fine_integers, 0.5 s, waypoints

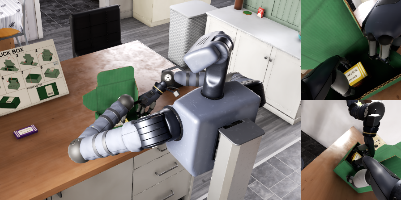R 503 -35 989, 3 15 -99, -5 99 15, 6, tips 16 41 123, 23 62 125, 6 61 123, -10 43 56, -22 42 51. L 529 94 977, 0 0 -100, -100 10 0, 68, tips 15 -5 125, 24 -88 126, 6 -88 125, -10 -40 63, -21 -39 59. Base. Camera -736 804 2129, 67 -47 -57, -54 -84 6
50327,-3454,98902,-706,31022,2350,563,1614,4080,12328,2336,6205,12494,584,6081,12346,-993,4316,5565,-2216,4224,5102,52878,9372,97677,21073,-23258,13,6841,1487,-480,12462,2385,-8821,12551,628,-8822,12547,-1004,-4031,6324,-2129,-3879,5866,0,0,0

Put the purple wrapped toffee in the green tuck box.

50323,-3458,98745,-699,31094,2341,0,1537,5092,11929,2264,5602,12304,579,5881,12260,-1001,4297,5566,-2159,4178,5091,52439,10087,103149,21069,-23255,7,7233,1487,-280,12462,2385,-9021,12551,628,-9022,12547,-1002,-4031,6601,-2128,-3878,5947,-4,0,0
